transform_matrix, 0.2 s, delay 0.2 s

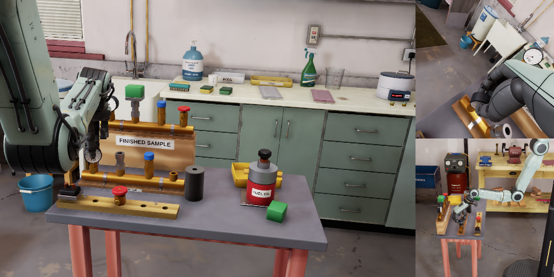R 595 297 111, -1 0 -100, 79 62 0, 22, tips 19 34 149, 31 73 150, 8 76 150, -13 48 80. Base. Camera -210 -403 530, 87 35 -34, 39 -92 5
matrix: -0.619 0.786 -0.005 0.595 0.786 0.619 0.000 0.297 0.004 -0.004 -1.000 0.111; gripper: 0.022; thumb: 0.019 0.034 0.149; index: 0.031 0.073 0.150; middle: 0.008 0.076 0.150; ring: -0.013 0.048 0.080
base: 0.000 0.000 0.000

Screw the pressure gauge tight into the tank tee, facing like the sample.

matrix: -0.237 0.972 -0.004 0.594 0.972 0.237 -0.006 0.297 -0.005 -0.005 -1.000 0.110; gripper: 0.003; thumb: 0.024 0.073 0.133; index: 0.027 0.054 0.142; middle: 0.007 0.054 0.140; ring: -0.013 0.049 0.074
